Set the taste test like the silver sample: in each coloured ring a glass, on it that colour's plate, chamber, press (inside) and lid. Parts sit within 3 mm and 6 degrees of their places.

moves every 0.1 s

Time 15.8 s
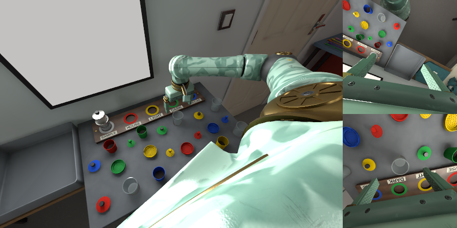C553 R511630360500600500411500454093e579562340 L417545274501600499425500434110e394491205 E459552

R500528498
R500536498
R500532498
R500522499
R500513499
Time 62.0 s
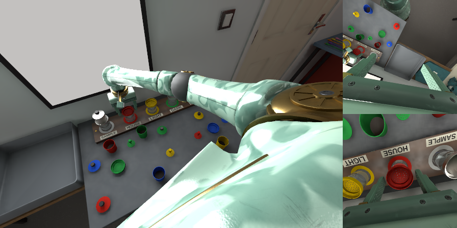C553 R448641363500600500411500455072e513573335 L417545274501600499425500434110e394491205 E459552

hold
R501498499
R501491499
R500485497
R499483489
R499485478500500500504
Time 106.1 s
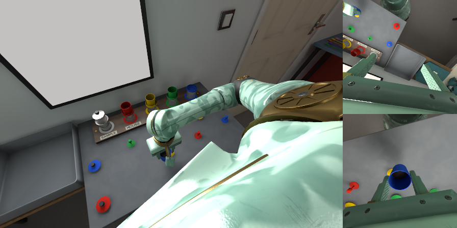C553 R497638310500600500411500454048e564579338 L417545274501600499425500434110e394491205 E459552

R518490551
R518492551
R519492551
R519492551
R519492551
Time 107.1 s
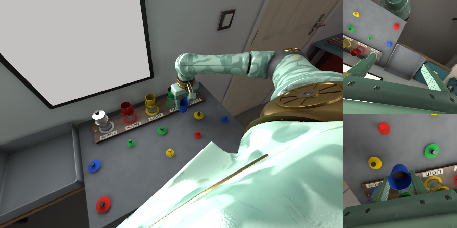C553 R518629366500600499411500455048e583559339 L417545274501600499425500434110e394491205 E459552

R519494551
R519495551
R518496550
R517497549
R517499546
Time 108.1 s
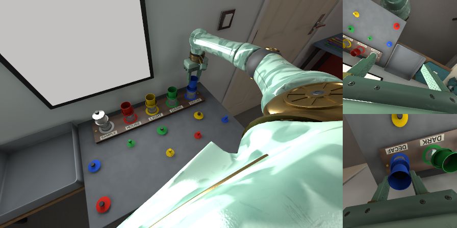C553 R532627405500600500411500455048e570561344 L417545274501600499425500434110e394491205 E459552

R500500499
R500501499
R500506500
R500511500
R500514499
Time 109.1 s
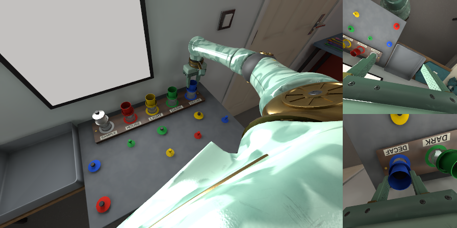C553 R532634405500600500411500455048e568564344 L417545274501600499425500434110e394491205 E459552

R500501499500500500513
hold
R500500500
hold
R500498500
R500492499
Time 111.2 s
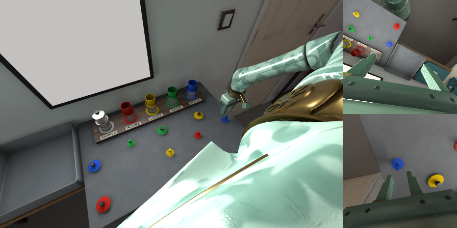C553 R573645364499600500411499455034e604536326 L417545274501600499425500434110e394491205 E459552

R506505493
hold
hold
hold
R501504499
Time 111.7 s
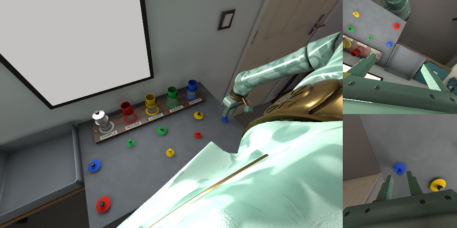C553 R575647362499600500411499455034e604536326 L417545274501600499425500434110e394491205 E459552

R501509499
R500511499
R499510499
R500507500
R500504500
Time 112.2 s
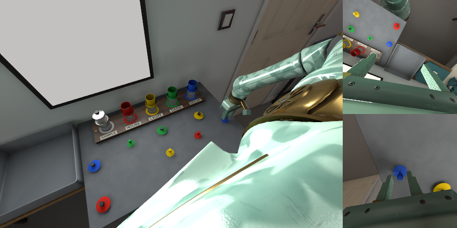C553 R575652362499600500411499455034e603539327 L417545274501600499425500434110e394491205 E459552

hold
hold
R500500500500500500475
hold
hold
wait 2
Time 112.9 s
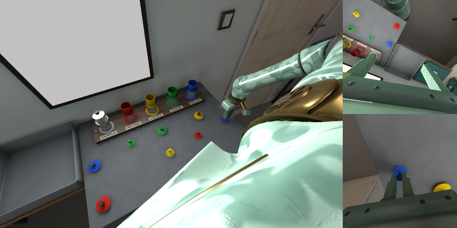C553 R575652362499600500411499455012e603540327 L417545274501600499425500434110e394491205 E459552

R500499500500500500490
hold
hold
hold
R499493501
R496486503
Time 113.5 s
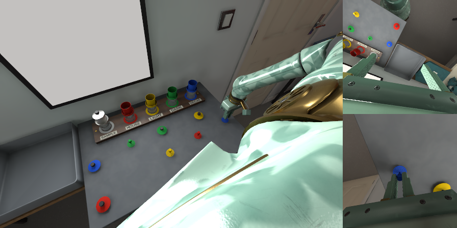C553 R575651362499600500411499455012e603539327 L417545274501600499425500434110e394491205 E459552

R488478511
R479473520
R473472526
R470472529
R469472530
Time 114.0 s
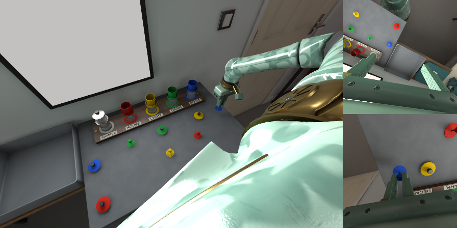C553 R563637373500600500411499455012e602540328 L417545274501600499425500434110e394491205 E459552

R469473530
R469473530
R469473530
R469475531e472520518
R468478531
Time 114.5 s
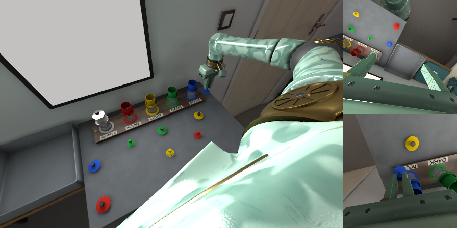C553 R546623391499600500411499455012e591552336 L417545274501600499425500434110e394491205 E459552

R468485531
R470494530
R477499523501501499500
R485501514
R494501506
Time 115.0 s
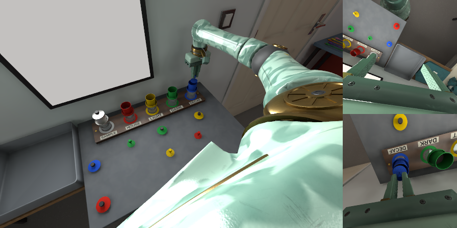C553 R532619404500600500411500455012e572559344 L417545274501600499425500434110e394491205 E459552

hold
hold
hold
hold
hold
R500505499
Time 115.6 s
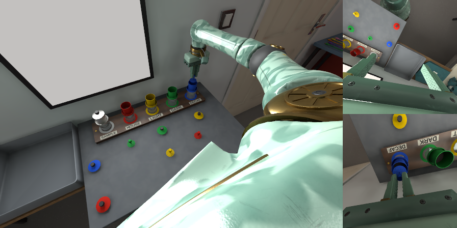C553 R532619405500600500411500455012e572559344 L417545274501600499425500434110e394491205 E459552

R500512499
R500518499
R500522500
R500520500
R500516500
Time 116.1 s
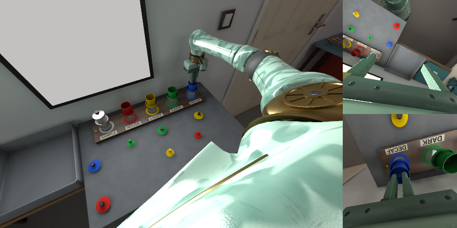C553 R532628405500600500411500455012e569563344 L417545274501600499425500434110e394491205 E459552

R500510499
R500505499
R500502500
hold
hold
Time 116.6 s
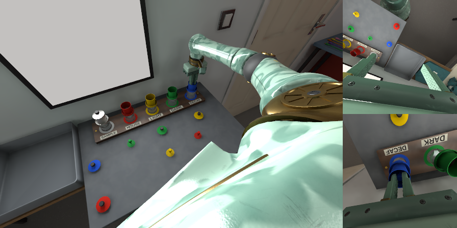C553 R531631405500600500411500455012e569564344 L417545274501600499425500434110e394491205 E459552

hold
R500500500500500500510
R500500500500500500506
hold
hold
R501495499
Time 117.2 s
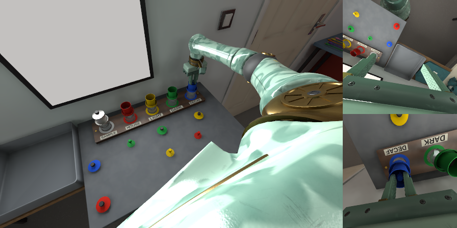C553 R531632405500600500411500455018e569564344 L417545274501600499425500434110e394491205 E459552

R501488498
R501483492
R501483481
R502490468500499500515
R503500455
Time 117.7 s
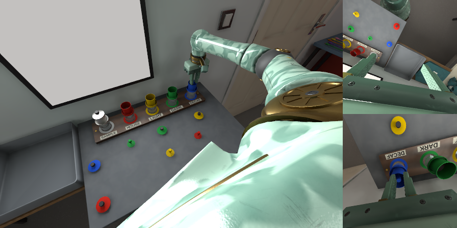C553 R532625397500600501411501455026e578560341 L417545274501600499425500434110e394491205 E459552

R504509447499500500500
R504515445
R503518446
R503519447
R504520447
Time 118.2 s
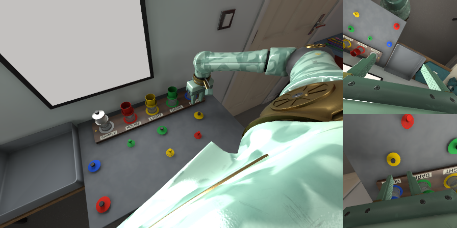C553 R534632368500600501411501455033e593554334 L417545274501600499425500434110e394491205 E459552

R504521447
R503522449
R503523451
R503520460
R502514473
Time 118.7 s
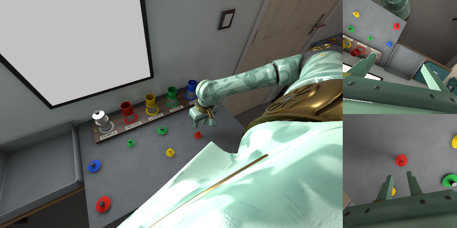C553 R536644342500600500411501455033e597553331 L417545274501600499425500434110e394491205 E459552

R501508485
R500503493499499500500
hold
R500500500
hold
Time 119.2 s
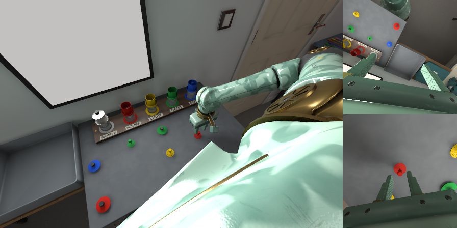C553 R536646338500600500411500454033e597554331 L417545274501600499425500434110e394491205 E459552

R500502500
R500507500
R500510500
R500511500
R500509500
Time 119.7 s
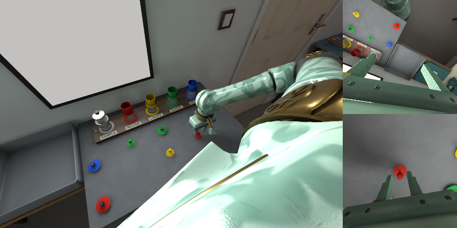C553 R536651338500600499411500454033e596557331 L417545274501600499425500434110e394491205 E459552

R500505500
R501502500
hold
R500500500
R500500500500500500475
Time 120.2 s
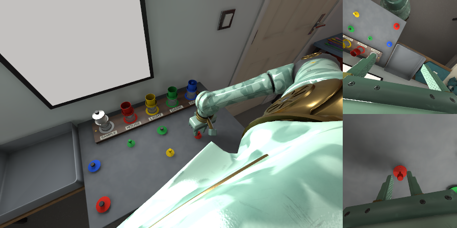C553 R536652338500600500411500454033e596558331 L417545274501600499425500434110e394491205 E459552

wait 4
R500499499500500500495
hold
hold
R500500500
R500499500
R497493501
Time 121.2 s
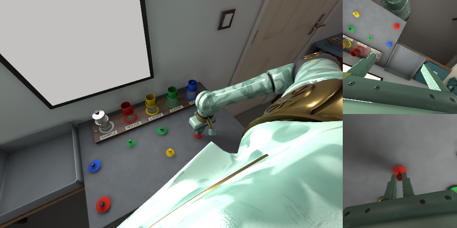C553 R536651338500600499411500454012e596558331 L417545274501600499425500434110e394491205 E459552

R493485502
R480479505
R467476509
R458476511500501500500
R454477512
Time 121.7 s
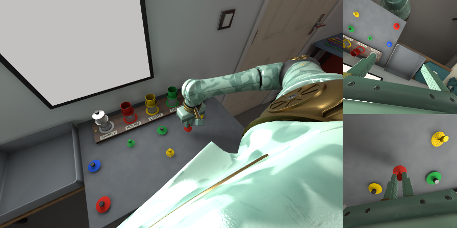C553 R520640343500600500411500455012e590562334 L417545274501600499425500434110e394491205 E459552

R453478513e464517515
R453479513
R452481512
R452482512
R451482513
